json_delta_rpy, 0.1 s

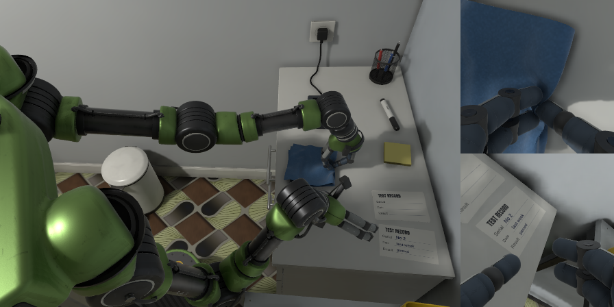R 543 -397 687, 52 -63 -58, -27 -77 58, 27, tips 0 -23 145, 12 21 146, -12 21 147. L 683 -193 588, -12 13 -98, 66 -73 -18, 0, tips 0 8 145, 12 -5 147, -12 -5 147. Camera 147 -516 1480, 30 51 -81, 77 -62 -11

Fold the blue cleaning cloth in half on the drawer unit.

{"left": {"thumb": {"thumb_x": 0.0, "thumb_y": 9.0, "thumb_z": 2.0}, "index": {"index_x": 0.0, "index_y": -8.0, "index_z": 1.0}, "middle": {"middle_x": 0.0, "middle_y": -9.0, "middle_z": 1.0}}}
